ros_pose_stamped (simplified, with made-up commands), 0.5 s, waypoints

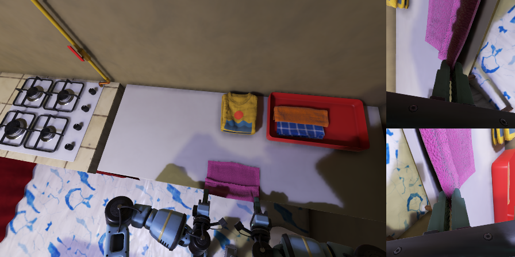R 458 -126 36, 83 -1 -55, 55 -1 83, 5. L 462 93 34, 83 -1 -55, -55 1 -83, 5. Base. Camera 455 60 898, 34 15 -93, 14 -98 -11
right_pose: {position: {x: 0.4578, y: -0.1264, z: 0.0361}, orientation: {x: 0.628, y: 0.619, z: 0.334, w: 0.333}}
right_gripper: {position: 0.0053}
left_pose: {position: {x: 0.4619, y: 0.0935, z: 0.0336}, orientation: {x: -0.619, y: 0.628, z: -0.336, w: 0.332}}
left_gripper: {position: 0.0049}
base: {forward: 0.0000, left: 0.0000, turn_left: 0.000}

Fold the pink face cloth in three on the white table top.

right_pose: {position: {x: 0.4611, y: -0.1273, z: 0.0570}, orientation: {x: 0.673, y: 0.662, z: 0.235, w: 0.233}}
right_gripper: {position: 0.0045}
left_pose: {position: {x: 0.4650, y: 0.0936, z: 0.0550}, orientation: {x: -0.663, y: 0.673, z: -0.234, w: 0.231}}
left_gripper: {position: 0.0043}
